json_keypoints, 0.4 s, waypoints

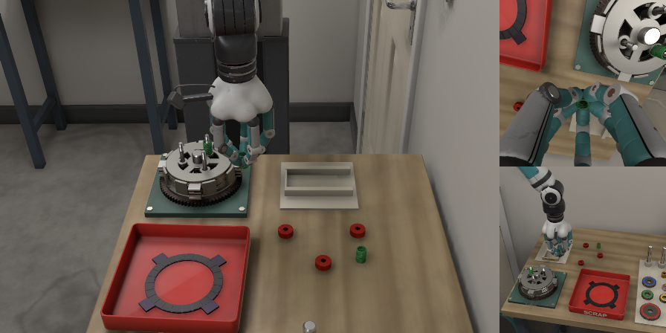R 547 80 975, 0 0 -100, -75 66 0, 11, tips 0 -14 146, 14 -4 146, 8 11 147, -8 11 146, -13 -4 146. Base. Camera 1372 173 1562, -80 -8 -59, -7 100 -5
{"arm": {"points": [547.2, 79.7, 1095.1, 559.2, 69.9, 975.1, 535.7, 90.4, 975.1], "thumb": [0.0, -14.0, 146.4], "index": [13.6, -4.4, 146.3], "middle": [8.0, 11.0, 146.5], "ring": [-7.6, 10.8, 146.3], "little": [-12.7, -4.4, 146.1]}, "base": [0.0, 0.0, 0.000]}

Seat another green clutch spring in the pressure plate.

{"arm": {"points": [507.3, 11.4, 1107.8, 514.8, 5.0, 987.8, 499.8, 18.4, 987.8], "thumb": [0.0, -2.9, 140.1], "index": [-1.5, 0.3, 137.0], "middle": [-1.5, -2.0, 136.7], "ring": [1.3, -1.1, 137.4], "little": [1.2, 0.3, 137.2]}}
